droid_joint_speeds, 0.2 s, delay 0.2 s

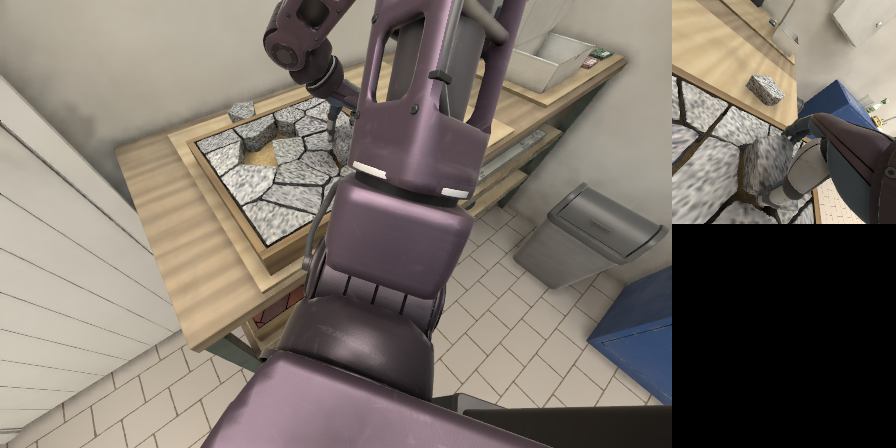R joints 4 143 -46 117 109 -74 142, 180 -511 115, -2 2 -100, -82 -57 1, 68, tips 13 -2 104, 20 81 105, 5 76 106, -8 36 47, -18 35 43. Torso joints 575. Base. Head -72 54. Camera 72 -73 427, 18 -56 -81, -95 -30 0

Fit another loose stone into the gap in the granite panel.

[-0.04, -0.05, 0.00, 0.01, -0.04, 0.03, 0.06, 0.33, 0.000, 0.000, 0.000, 0.000, 0.000, 0.000, 0.000, 0.000, 0.000, 0.000, 0.000, 0.000, 0.000, 0.000, 0.000, 0.000, 0.000, 0.000, 0.00, 0.00, 0.00]
